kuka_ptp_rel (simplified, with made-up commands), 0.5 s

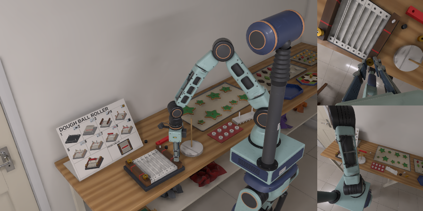R joints -23 32 23 119 -22 33 -159, 340 284 98, 1 0 -100, 65 -76 0, 24. Torso joints 448. Base. Camera -659 1147 1210, 68 -52 -52, -64 -77 -6

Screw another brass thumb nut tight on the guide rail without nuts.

PTP_REL {A1 -0.07, A2 0.46, A3 -0.26, A4 -0.04, A5 -0.32, A6 -0.42, A7 0.10}
GRIP(12.8)
